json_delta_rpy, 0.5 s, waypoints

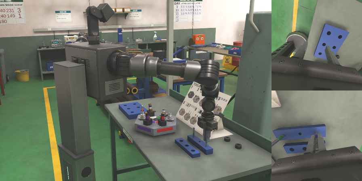R 446 -477 77, -1 0 -100, -21 -98 0, 9. L 470 400 232, 0 0 -100, 96 -27 0, 58. Base. Camera -721 -1260 751, 62 74 -27, 76 -65 -2

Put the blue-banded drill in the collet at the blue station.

{"right": {"position": {"x": 8.7, "y": 37.5, "z": 74.9}, "grip": 0.00}, "left": {"position": {"x": -0.2, "y": 0.2, "z": 0.0}}}
